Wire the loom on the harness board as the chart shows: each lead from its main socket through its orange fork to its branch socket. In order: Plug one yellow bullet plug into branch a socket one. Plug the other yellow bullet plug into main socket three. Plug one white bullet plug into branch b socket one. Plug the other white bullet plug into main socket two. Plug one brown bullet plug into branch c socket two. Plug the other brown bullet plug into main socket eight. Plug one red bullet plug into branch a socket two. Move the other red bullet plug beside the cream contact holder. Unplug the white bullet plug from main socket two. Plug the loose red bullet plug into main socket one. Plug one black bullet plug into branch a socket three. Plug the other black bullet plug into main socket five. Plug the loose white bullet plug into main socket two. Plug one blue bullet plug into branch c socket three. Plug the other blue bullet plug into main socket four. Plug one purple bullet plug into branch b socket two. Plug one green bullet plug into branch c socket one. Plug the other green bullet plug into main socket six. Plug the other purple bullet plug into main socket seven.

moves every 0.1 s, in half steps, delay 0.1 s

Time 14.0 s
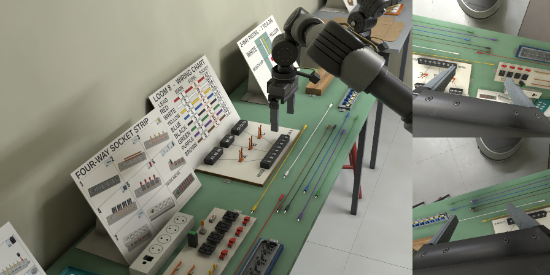C529 R618691677500600500452500412110e676609694 L543680586500600500452500412110e564604527

hold
L500500494
L498500484e499492484
L494500466e501484468
L491498448e498484451
L490498428e491490432
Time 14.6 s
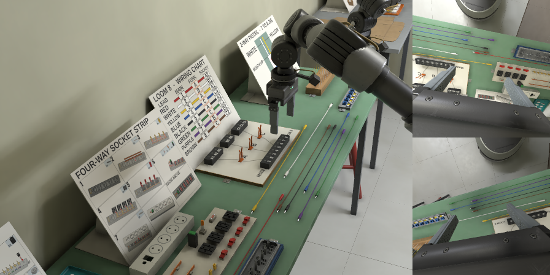C529 R618691677500600500452500412110e676609694 L542680580500600500452500412110e564602521

L485498411e486496417
L481500399e489498405
L481500391e494500400
L483500388e507492402
L482500387e516488404
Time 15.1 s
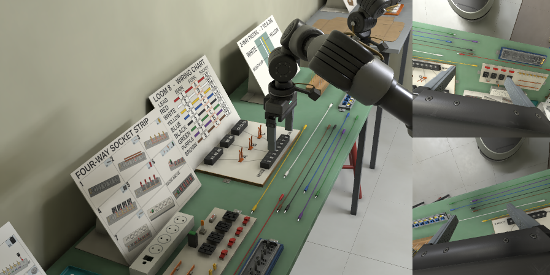C529 R618691677500600500452500412110e676609694 L538680554500600500452500412110e562601497

L482498387e517494408
L483498388e513504409
L483500388e514512413
L481500389e517514416
L481500389e521516421
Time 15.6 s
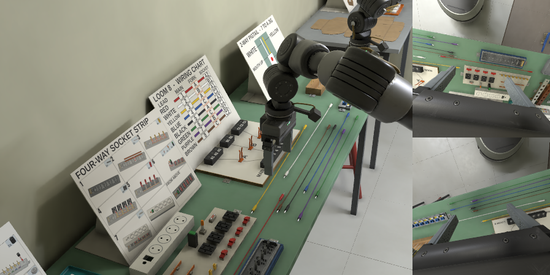C529 R618691677500600500452500412110e676609694 L533680525500600501452501412110e566602473

L482500395e521516427
L486500408e518516441
L486498423e516514454
L490498443e513510467
L493500462
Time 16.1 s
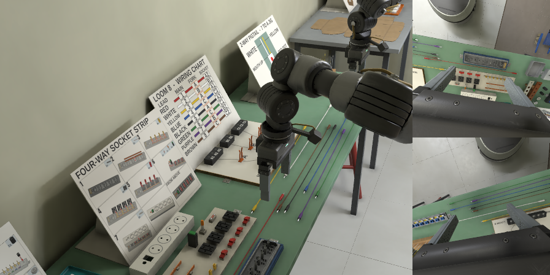C529 R618691677500600500452500412110e676609694 L530680503500600501452501412110e571606458

L496500480
hold
hold
hold
R500496500 L500496500
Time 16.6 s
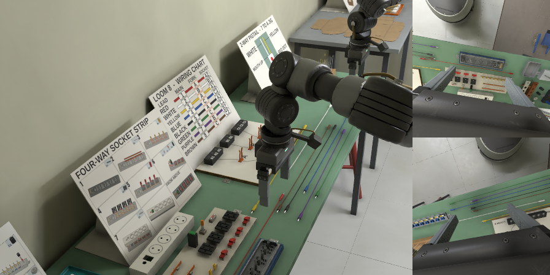C529 R618691677500600500452500412110e676609694 L529680500500600500452500412110e572607456

R500486500e500486500 L500484500e501484502
R500470500e500470500 L500470500e500468500
R502456499e500456500 L502458499e500456500
R502448499e502452499 L502448499e501452502
R502446499e501452498 L502446499e502452501
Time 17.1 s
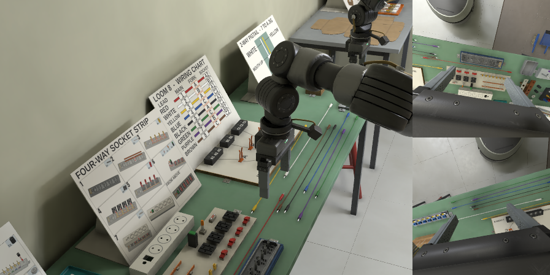C529 R618682677500600500452500412110e676601693 L529672500500600500452500412110e572599457

R500450500e499454498 L500450500e501454502
R500456500e500456500 L500456500e500456500
R500456500e500456500 L498454501e501454502
R500456500e500456500 L500456500e501456502
R500456500e500456500 L500456500e500458500
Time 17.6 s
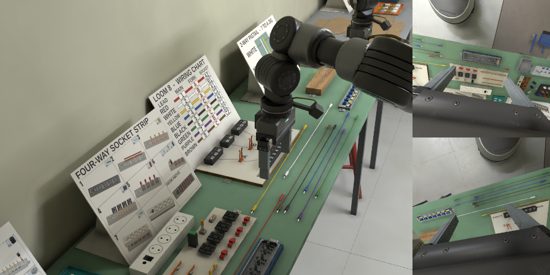C529 R618670677500600500452500412110e677589693 L529659500500600500452500412110e572587457

R500456500e500456500 L500456500e500458500
R500458500e500458500 L500458500e500458500
R500460500e500460500 L500460500e500458500
R500460500e498460501 L500460500e500458500
R500466500e499462502 L500466500e498462499
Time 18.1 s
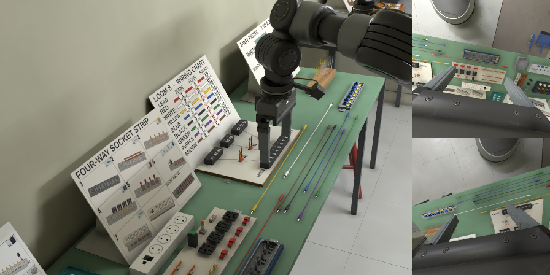C529 R618659677500600500452500412110e677578693 L529649500500600500452500412110e572576457

R500478500e497472503 L502478499e497472497
hold
R500500500
hold
hold
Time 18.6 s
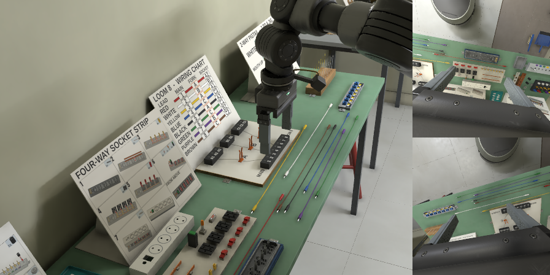C529 R618657677500600500452500412110e676575694 L529646500500600500452500412110e572573456

hold
B500500501
B500500506
B501500514
B502500524
B502500533
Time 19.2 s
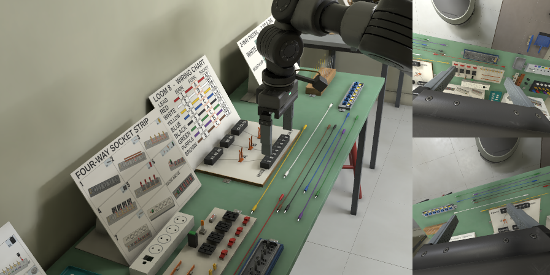C529 R615657675500600500454500411110e671575693 L531646497500600500455500411110e575572453

R497498497 L499502496 B502500542
L501500496 B503500549
B504500556
R499500498 B504500563
L499500498 B504500568
